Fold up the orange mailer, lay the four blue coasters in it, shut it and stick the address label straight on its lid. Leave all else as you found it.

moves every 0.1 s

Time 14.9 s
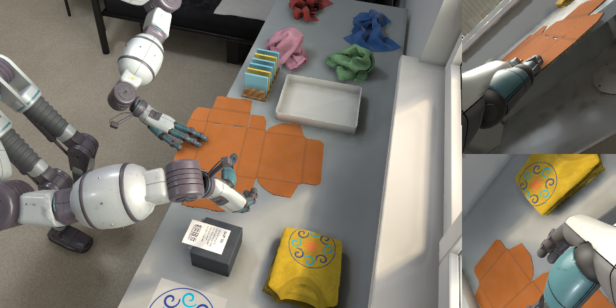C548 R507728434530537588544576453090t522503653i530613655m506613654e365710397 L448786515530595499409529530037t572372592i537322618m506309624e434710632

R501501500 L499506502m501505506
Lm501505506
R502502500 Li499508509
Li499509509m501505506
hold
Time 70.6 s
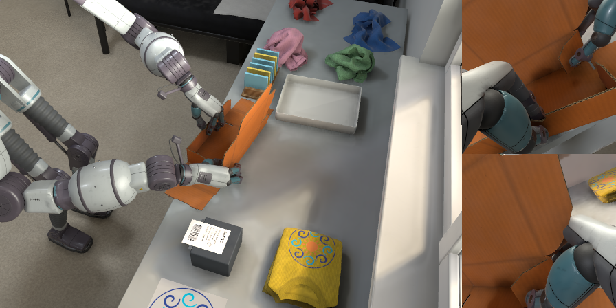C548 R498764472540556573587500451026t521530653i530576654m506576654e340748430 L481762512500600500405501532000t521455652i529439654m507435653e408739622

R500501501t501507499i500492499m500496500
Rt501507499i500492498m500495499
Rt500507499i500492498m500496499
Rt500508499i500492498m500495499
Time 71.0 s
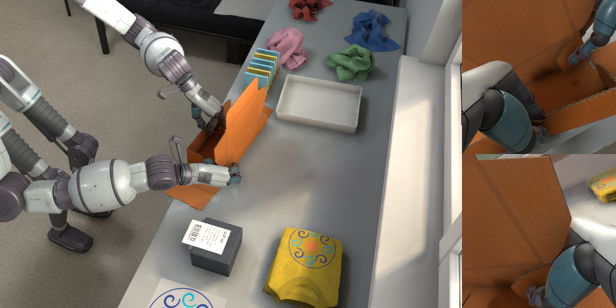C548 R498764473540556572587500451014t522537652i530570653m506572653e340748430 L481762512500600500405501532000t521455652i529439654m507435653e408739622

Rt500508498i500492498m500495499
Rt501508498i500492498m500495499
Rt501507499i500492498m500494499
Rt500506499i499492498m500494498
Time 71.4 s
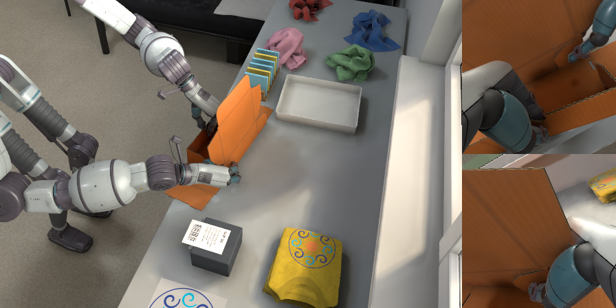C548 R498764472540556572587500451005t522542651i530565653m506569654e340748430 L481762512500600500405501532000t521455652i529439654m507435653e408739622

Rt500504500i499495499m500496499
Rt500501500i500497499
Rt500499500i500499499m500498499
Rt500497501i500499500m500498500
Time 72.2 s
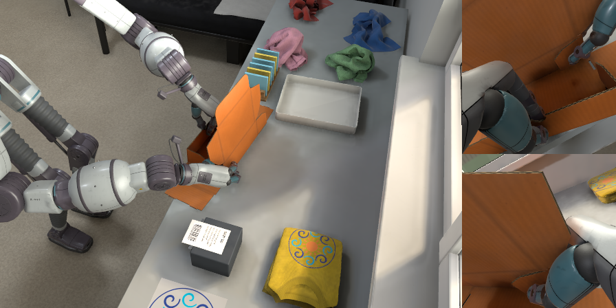C548 R498764472540556572587500451010t521537653i530566654m506569655e340748430 L481762512500600500405501532000t521455652i529439654m507435653e408739622

Rt500497500i500512501m500509500
Rt500496500i500515500
Ri500514500m500512499
Rt500497501i500507500m500508500
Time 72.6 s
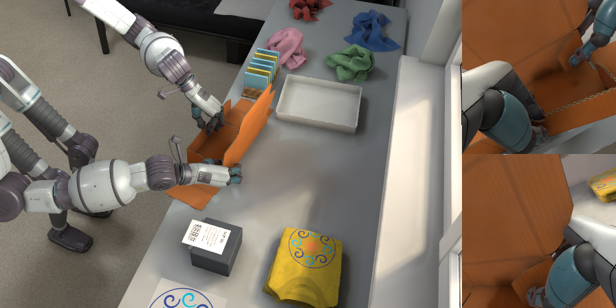C548 R498764473540556573587500451028t521533653i530582655m506581654e340748430 L481762512500600500405501532000t521455652i529439654m507435653e408739622

Rt501498500m500505500
hold
R500501498
R496499489
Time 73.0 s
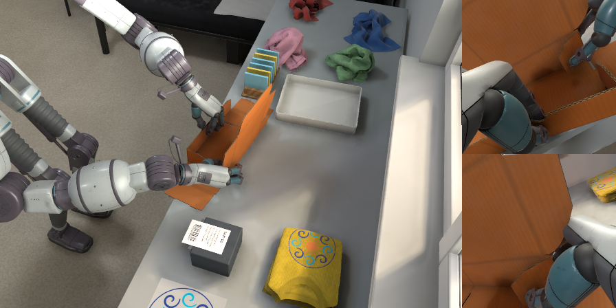C548 R497764472540556573587500452032t522531653i530583655m505583654e340748430 L481762512500600499405501532000t521455652i529439654m507435653e408739622

R491497480t500501500
R489496474
R487497473
R480495471498504502500i500499499
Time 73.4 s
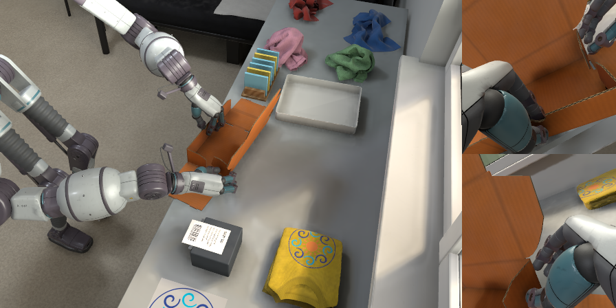C548 R492762461541556572587500451031t522532653i530584655m505583654e335746423 L481762512500600499405501532000t521455652i529439654m507435653e408739622

R471493469496508503500
R467492469494509504500
R469493470494508504500
R482496481496506503500
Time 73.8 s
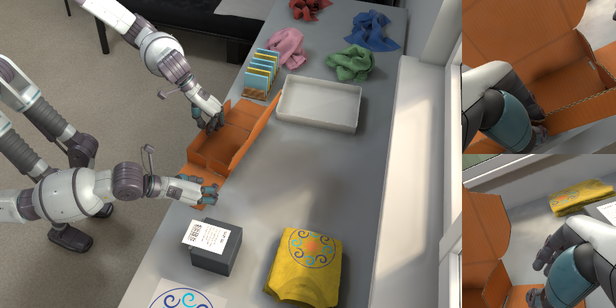C548 R479758448546563562580500440031t522532653i530583654m505583654e321746421 L480762512500600499405501532000t521455652i529439654m507435653e408739622

R494500493
hold
hold
hold
hold
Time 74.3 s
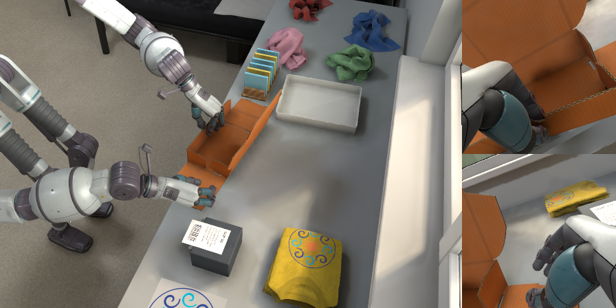C548 R478759448546564561580500439031t522532653i530583654m505583654e319747421 L481762512500600499405501532000t521455652i529439654m507435653e408739622

R489502491501503499500e484501499
R476504483503507498500e467503504
R469505478503509497500e459505510
R469504479503510497500e461506514
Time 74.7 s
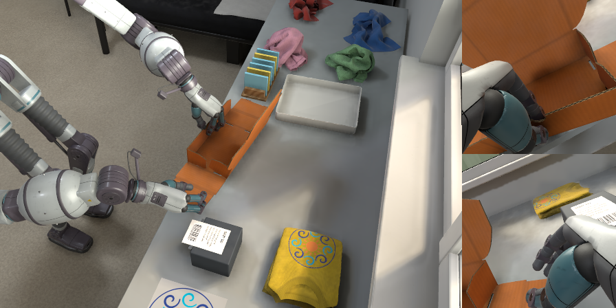C548 R470759442553561559574500433031t522532653i530583654m505583654e308748423 L481762512500600499405501532000t521455652i529439654m507435653e408739622

R470505479503510498500
R473506481503509498500 L500507501
R483509489 L501499503497500502500
R493513498500502500500 L503489506493500504500
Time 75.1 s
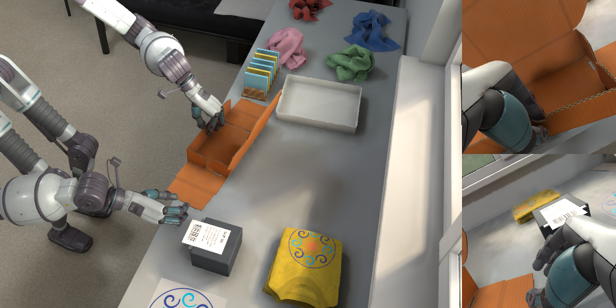C548 R459761434561557554566501425031t522532653i530583654m505583654e295749428 L480762513499600498405500532000t521455652i529439654m507435654e408739622

R500508502 L505479507491500505500
L504476507491499505500
L502480506493499505500
L501486504494500504500
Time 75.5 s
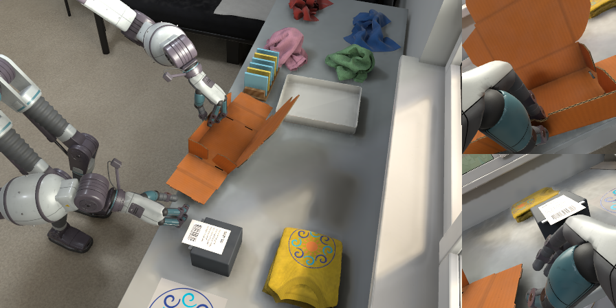C548 R459763435561558554566500425031t522532653i530583654m505583654e295750430 L482753515493599486405497532000t521455652i529439654m507435653e408737626

L502492502i500513494m500504498
R500501500 L501498501
hold
hold
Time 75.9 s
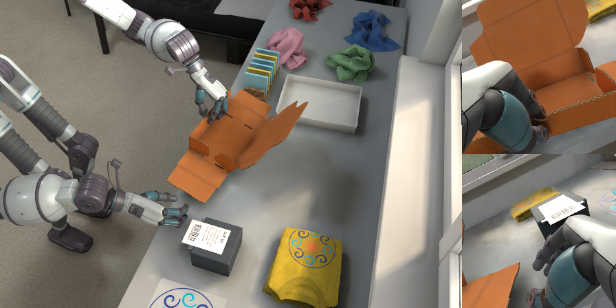C548 R459763435561558554566500425031t522532653i530583654m505583654e295750430 L482751515491598484405497532000t521455652i531439654m506435653e408736627

hold
hold
L499501500
R499500500 L498501501
hold
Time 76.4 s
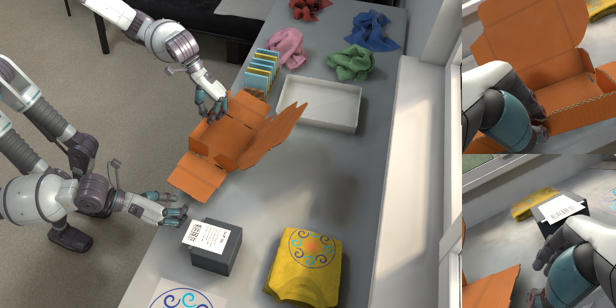C548 R459763435561558554566500425031t522532653i530583654m505583654e294750430 L482751515491598484405497532000t521455652i531439654m506435653e408737627

hold
L500500500
hold
R497501503501503499500 L500499500
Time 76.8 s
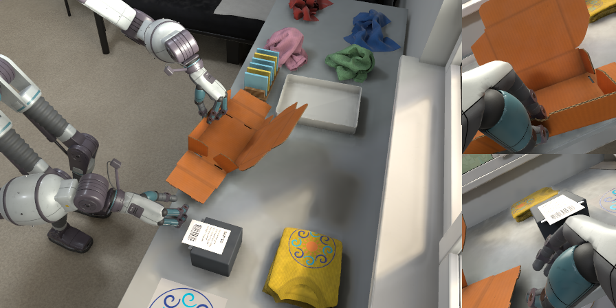C548 R459763435562558554565500424031t522532653i530583654m505583654e294750430 L482751515491598484405497532000t521455652i531439654m506435653e408737627

R491502508502509497500 L500496500
R486503514502513496500 L500493500
R486502516502514496500 L500492501
R492502517502511497500 L500494500
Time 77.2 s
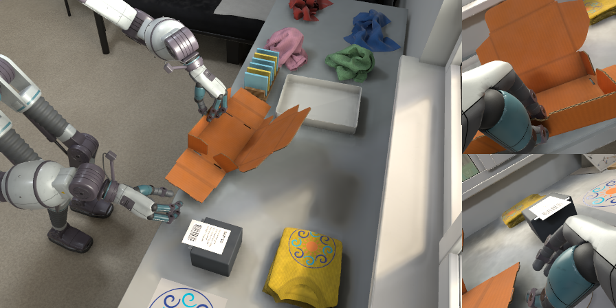C548 R454764439573553544552500414031t522532653i530583654m505583654e290757452 L482748516491598484405497532000t521455652i531439654m506434653e409736627

R501502518501506499500
R507501518e508505521 L500500499
R510500518e507502503
R508500514e505500496
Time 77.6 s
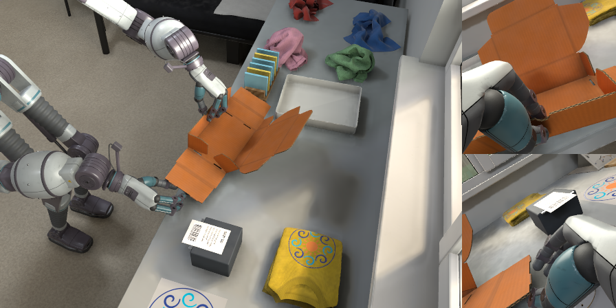C548 R457764447574552542549500413031t522532653i530583654m505583654e292760463 L482748515491598484405497532000t521455652i531439654m506434653e409736627

R504500507e502500497
Re500500499
hold
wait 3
L500499500
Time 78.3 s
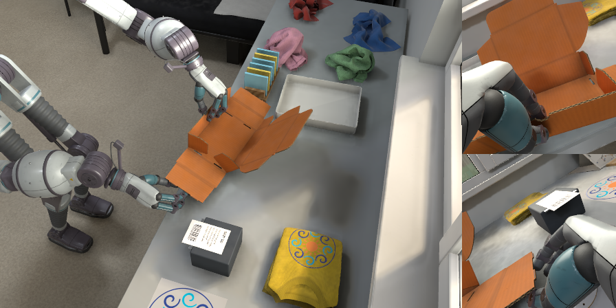C548 R458764448574552542549500413031t522532653i530583654m505583654e293760463 L482748515491598484405497532000t521455652i531439654m506434653e409736627

Li498514494
hold
hold
R501497500t500496500i500505500m500504500 L499508498502500499500
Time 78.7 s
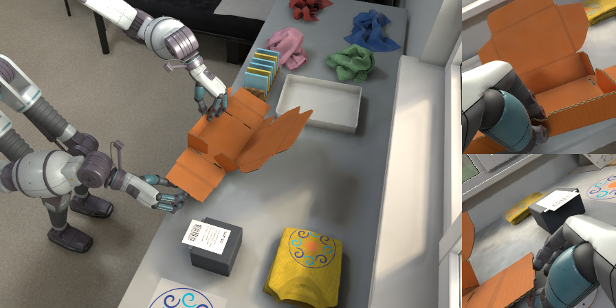C548 R458764448574552542549500413031t522532653i530583654m505583654e293760463 L482748515491598484405497532000t521455652i530438654m506434653e409736627

R502494500501500499500t500493500i500508500m500508500 L498516496504500498500
R504492500t500490500i500511500m500510500 L497521495506500497500
R504493501501500499500t500489500i500513500m500511500 L497522495506500496500e499503496
R505492501t500488500i500513500m500511500 L497522495506500496500
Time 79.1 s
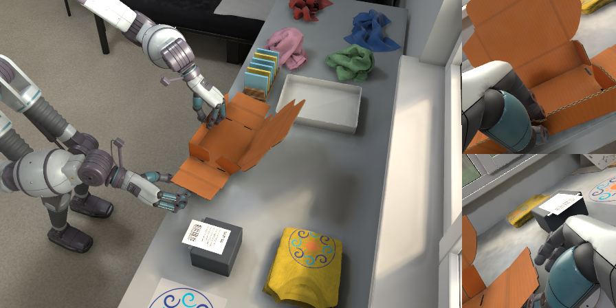C548 R459761448575551542549501413055t521521653i530597654m505596655e294760462 L481757514496600492405499532000t521455652i529438654m506435653e408737625

R506491501t501485500i500511500m500511500 L497521495506500497500
R512488499500496500500t501483499i500510500m500511500 L498518495506500497500
R518489496500492500500t502481499i500509500m500511500e516492456 L498515496505500497500
R521491493500489500500t502481498i500510500m500511500e519487444 L499509498
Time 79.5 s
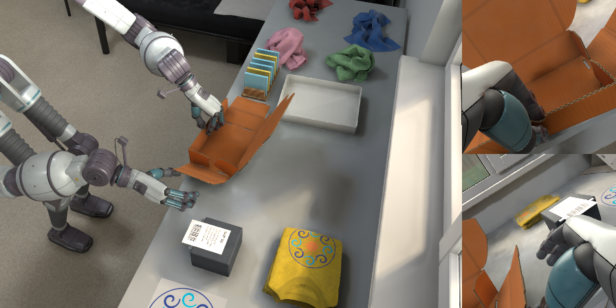C548 R465756448572551548555500417089t520501652i530610654m505610655e299759454 L480762513501600499405501531000t520455652i529438654m506435653e408739622

R522493493500489500500t503486499m500508500e520485445
R523494493500489500500e521484449
R523493494501489500500t503498500e523481451
R523493495501489500500t502502501
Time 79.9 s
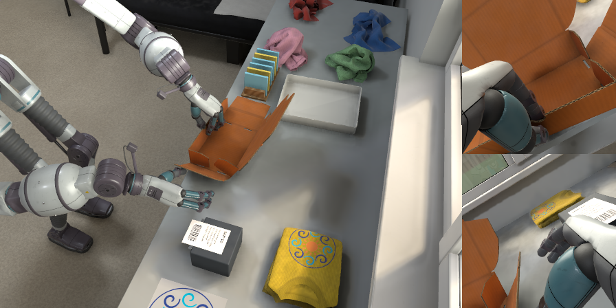C548 R474753446563550559568500427105t521490651i530615654m505615655e308753432 L480762513501600499405501531000t520455652i529438654m506435653e408739622

R523493494501489500500t502504501
R524495495500489500500t502506501
R524494496500490500500t502506501
R524494497501490500500t502506501
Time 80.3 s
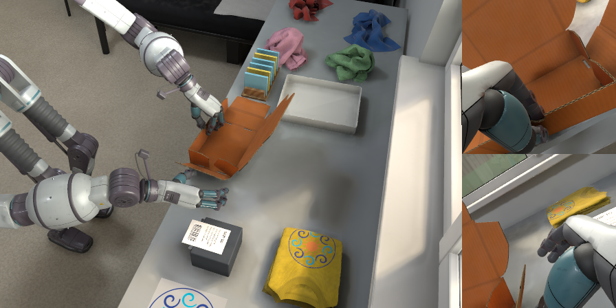C548 R483751445553550568579500439099t522496652i530615654m505616655e319743415 L480762513501600499405501531000t520455652i529438654m506435653e408739622

R524494497501490500500t502505501
R524495497500489500500t502505501
R523495498500490500500t501504501
R515496498500494500500t501504501e519484486
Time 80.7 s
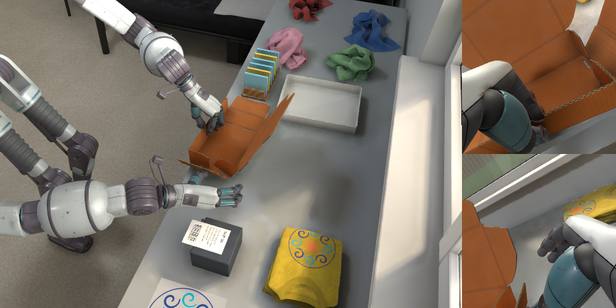C548 R492748444542550576587500451095t522500653i530615654m505616655e331732403 L480762513501600499405501531000t520455652i529439654m506435653e408739622

hold
Rt501502500
hold
hold
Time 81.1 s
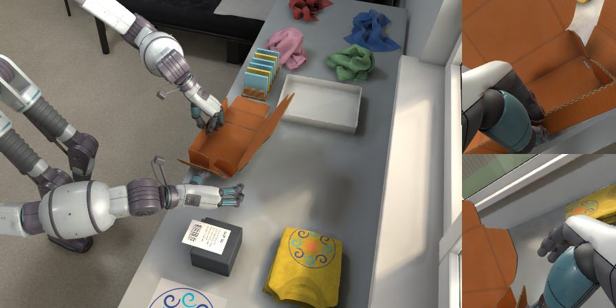C548 R492748444542550576588500452093t522502654i530615654m505616655e333730402 L480762513501600499405501531000t520455652i529438654m506435653e408739622

R507501502501498500500t500498500i500502500m500502500
R513500504501496500500t500494500i500505500m500505500
R517500505501496500500t500493500
R516499506502496500500t501494500
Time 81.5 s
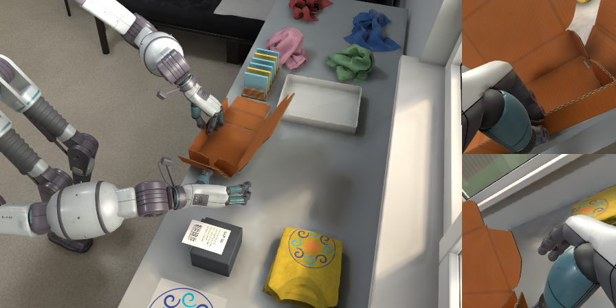C548 R497748446538549579590500457104t521495653i530620654m505620655e338729402 L480762513501600499405501531000t520455652i529438654m506435653e408739622

R514496512505497498500
R511492517508499496500
R509493518509501496500
R508495515508501497500t502501500
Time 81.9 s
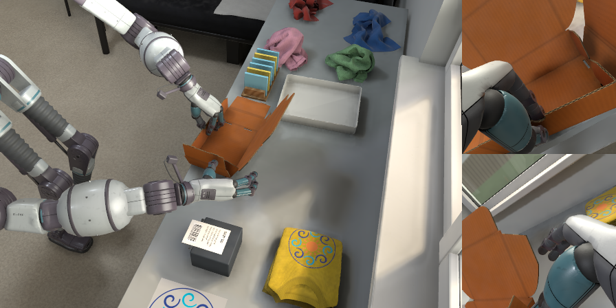C548 R501745453539538584591500458107t521493653i530620654m505620655e343732406 L480762513501600499405501531000t520455652i529438654m506435653e408739622

R508497515507501497500t502502500
R507498513506501497500
R504499509504500498500t501502500
R502500503t501502500
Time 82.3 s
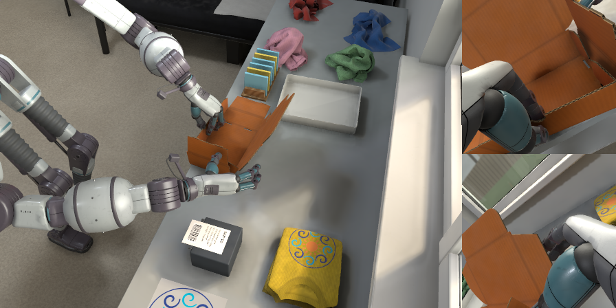C548 R503743458540531586591500458105t522495653i530620654m505620655e344735411 L480762513501600499405501531000t520455652i529438654m506435653e408739622

hold
hold
Rt500502500 Lt505481493i499515493
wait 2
R502502499 Li502514494
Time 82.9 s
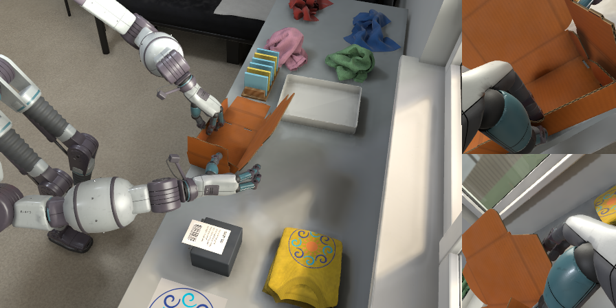C548 R503743458540531586591500458103t522496653i530620654m505620655e344735411 L480762512501600499405501532000t520455652i527438654m506435653e408739622

hold
R502501500
Rt499500500 L499507499i498515493
hold
R500502501501500500500t500505500i500496500m501497500
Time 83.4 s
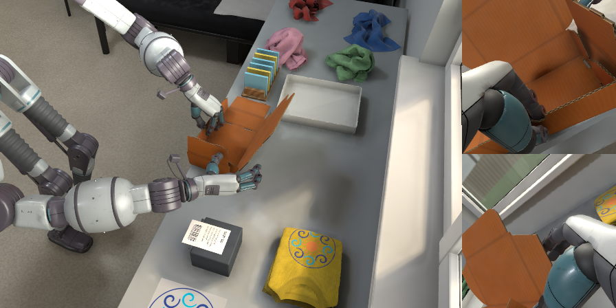C548 R504743458540531586591500458103t522496653i530620654m505620655e345735411 L480762513501600499405501531000t521455652i531439654m506435653e408739622

R499504503t500509500i500492500m501493500
R498505504501500499500t500512500i500489500m500490500
R498503504t500512500i500489500m500489500
R497502503501501500500t500512500i500489500m500489500
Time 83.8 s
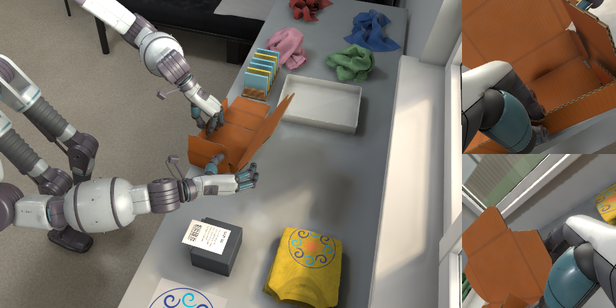C548 R503744459540529587591500459082t522507653i530609654m506610655e344736412 L480762513501600499405501531000t521455652i531439654m506435653e408739622

R497501503t500512500i500489500m500489500
R497501503t500511500i500489500m500489500e497498496
R497500503t500510500i500489500m500489500e497498496
R497501503t500509500i500489500m500489500
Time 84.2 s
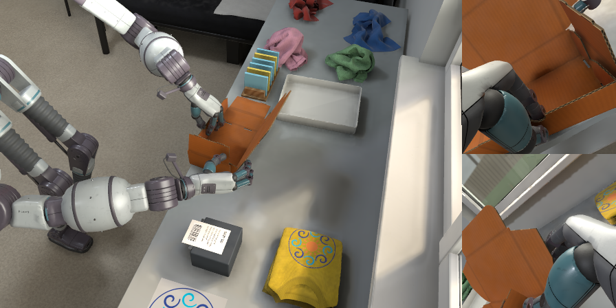C548 R501744460540529587591500458056t521520653i530595654m506597655e342736411 L480762513501600499405501531000t521455652i531439654m506435653e408739622

R497502503t500509500i500489500m500489500
R497501503t500509500i500495500m500495500
R497501503t500508500i500495500m500495500
R497501504t500502500m500496500
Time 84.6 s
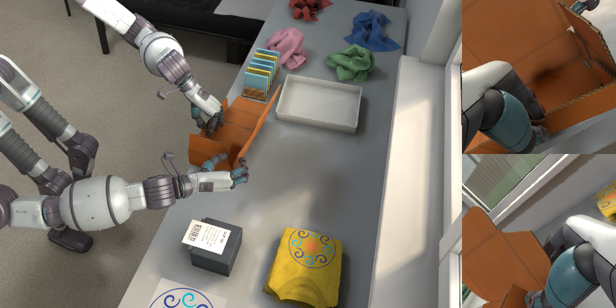C548 R499744462540529587591500458037t521530653i530586655m506587655e341736411 L480762513501600499405501531000t521455652i531439654m506435653e408739622

R497501503t500503500
R497501503t501506499i500495499m500498499
R497501503t501510497i500493498m500498498
R496501504t501505499i500497499m500500499
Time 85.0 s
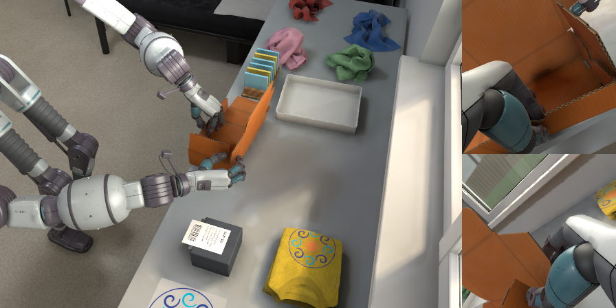C548 R498744463540529587591500458025t522536652i530581654m506583654e339737411 L480762513501600499405501531000t521455652i531439654m506435653e408739622

R496501504t500502500i500497500m500498500
R497501504t500498501i500500501m500499501
R497501503
R497501504i500499500m500499500
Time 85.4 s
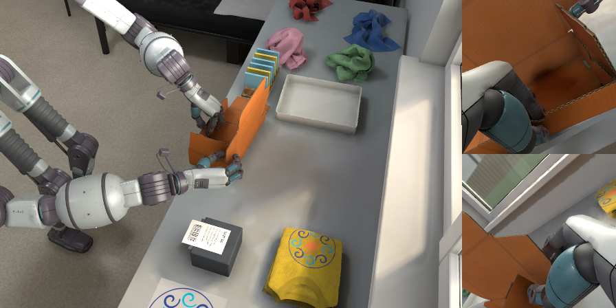C548 R496744465540529587591500458022t522538652i530580654m506582654e338737411 L480762513501600499405501531000t521455652i531439654m506435653e408739622

R497501504
R497501504m500499500
R497501504
R498501505t500498501
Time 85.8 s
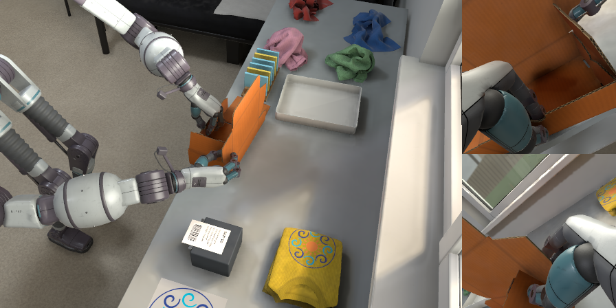C548 R494744466540529587591500458021t522538652i530580654m506581654e336738411 L480762513501600500405501531000t521455652i531439654m506435653e408739622

R501501507501500500500t499497501 Lt506481494i498516493
R504501509502499499500i500500501
R505501510502499499500
R505503510503500499500t501497501 Li495517491
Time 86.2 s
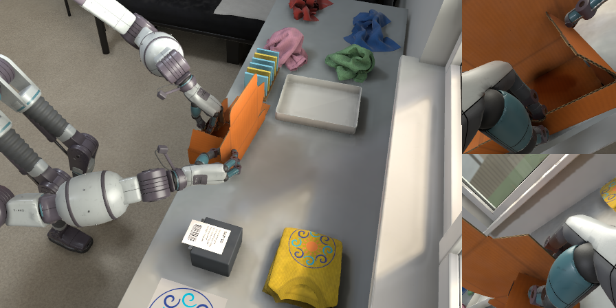C548 R495744469540527588591500458023t520538652i530580655m506581654e337739413 L480762513501600500405501531000t522455652i534439654m506435653e408739622

R505506512503501499500t501497501i500500499
R506508513503500499500
R506509513504500499500 Lt506480493i497515493m500503499
R505511511503500499500
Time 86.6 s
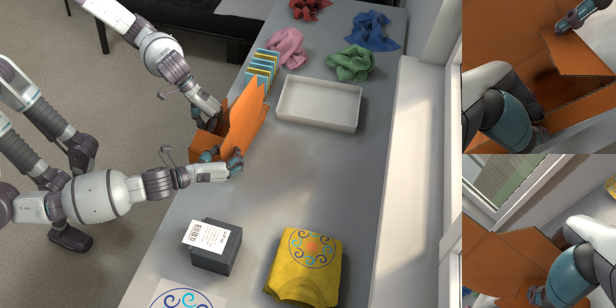C548 R497745473541522589591500458025t522536653i530581654m506581654e339741417 L480762512501600500405501531000t520456652i529439654m506435653e408739622

R504513508 Li500513494
R503513507 Li503511496
R502514506
R502511504 Li501513494
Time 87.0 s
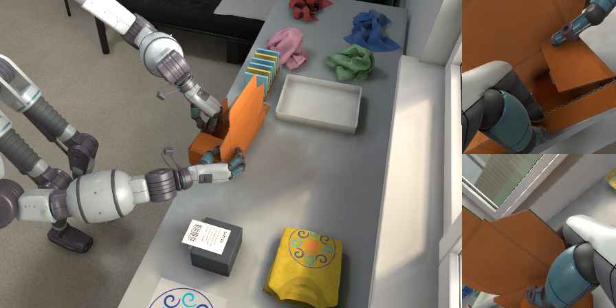C548 R498750476541521589591500458025t523536653i530581654m506582654e340743420 L480762512501600500405501532000t521455652i528438654m506435653e408739622

R501507502
R501504501
hold
hold
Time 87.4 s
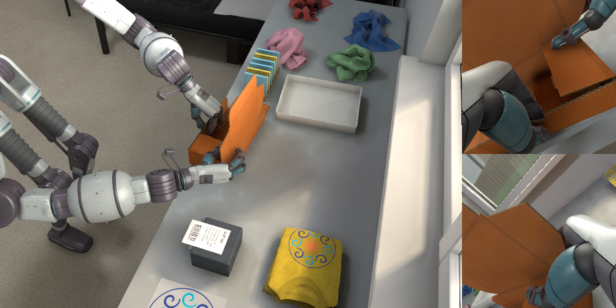C548 R499751476541521589591500458026t523535653i530581654m506582654e340743421 L480762512501600500405501532000t521455652i529438654m506435653e408739622

hold
L500503500t503490497i500507497m500502499
L500500500t500499500i500501500m500501500
Lt500501500i500499500m500499500
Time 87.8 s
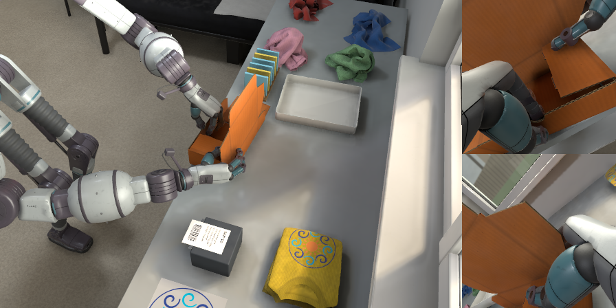C548 R499751476541521589591500458026t523535653i530581654m506582654e340743421 L480762512500600500405500532000t520456652i529437654m506434654e408739622

hold
Lt501500500i500499500m500499500
L500497500t501500500i500499500m500498500
L500482500t501504500i500494500m500495500
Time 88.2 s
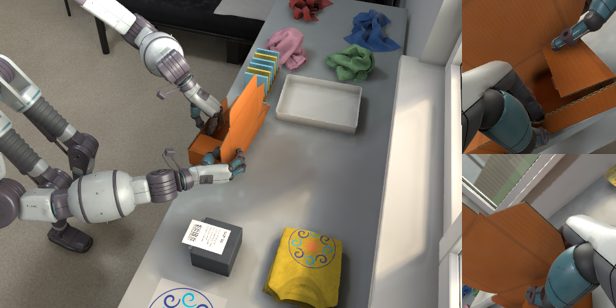C548 R499751476541521589591500458026t523535653i530581654m506582654e340743421 L480761513500600500405500532003t521458653i529436654m506433654e408739622

L501466499500502500500t501510500i500485501m500489500
L500461495500509500500t501515500i500481501m500486501
L499467490501518500500t500515500i501484500m500485501
L498478486501528500500t500512501i501487500m500487501
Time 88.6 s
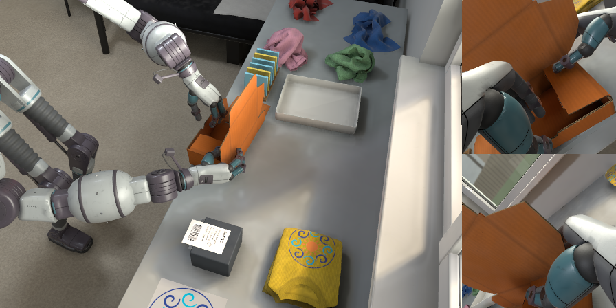C548 R499751476541521589591501458026t523535653i530581654m506582654e340743421 L480746510501600500412501548037t521474653i529417654m506417654e415734621

L498488482500535501500t500509500i501489500m500488500e522477511
L498493481499538501500t500506500i500491500m500491500
L499493481499538501500t500503500
L498495479499538500500t500500501
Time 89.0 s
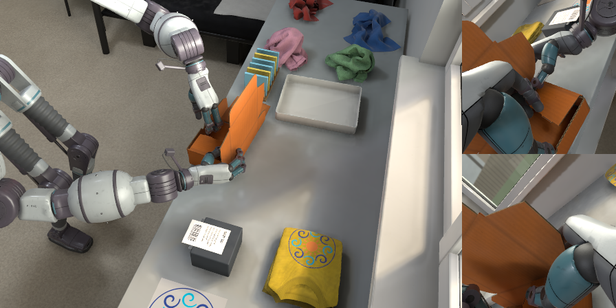C548 R499751476541521589591501458026t523535653i530581654m506582654e340743421 L478743501501600501450500587054t521481653i530406654m506406655e424725624

L498497478499538498500t500498500
L496502476499538496500
L495505474499538493500
L494510473499537491500
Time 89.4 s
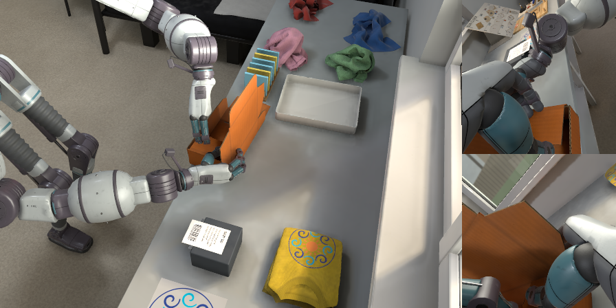C548 R499751476541521589591501458026t523535653i530581654m506582654e340743421 L477744491509600498504502600052t521479653i530406654m506406655e433719618

L494514474498535491500
L496521482498524494500
L498527492499512497500
L499526498
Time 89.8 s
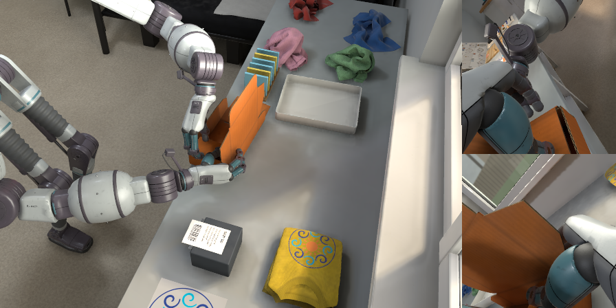C548 R499752476541521589591501458026t522535653i530581654m506582654e340743421 L476753485516599493533502594052t521479653i530406654m506406655e435719611

Rt499498500i500502500m500502500 L500520500
Ri500503500 L501517500
L500516500
Rt500499500i500501500 L500510500
